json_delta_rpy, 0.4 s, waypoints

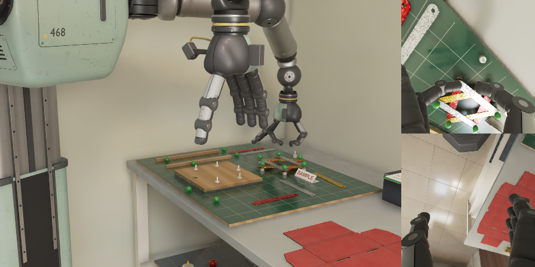R 513 -21 308, 0 0 -100, 0 100 0, 126, tips 0 -75 145, 23 74 147, 0 74 147, -23 74 147. L 223 773 56, 0 0 -100, 97 26 0, 19, tips 0 20 129, 23 -100 131, 0 -17 131, -23 -103 129. Base. Camera 948 -688 487, -58 78 -24, 81 59 0

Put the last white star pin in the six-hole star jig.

{"right": {"position": {"x": -0.1, "y": 0.1, "z": 0.0}}, "left": {"position": {"x": 17.1, "y": 36.0, "z": -16.3}, "rotation": {"roll": 0.4, "pitch": -0.3, "yaw": -0.1}, "thumb": {"thumb_x": 0.0, "thumb_y": 0.0, "thumb_z": 0.1}, "index": {"index_x": 0.0, "index_y": -2.8, "index_z": -2.7}, "middle": {"middle_x": 0.0, "middle_y": -0.1, "middle_z": -0.1}, "ring": {"ring_x": 0.0, "ring_y": 0.7, "ring_z": 0.3}}, "base": {"forward": 0.0, "left": -0.1, "turn_left": 0.0}}
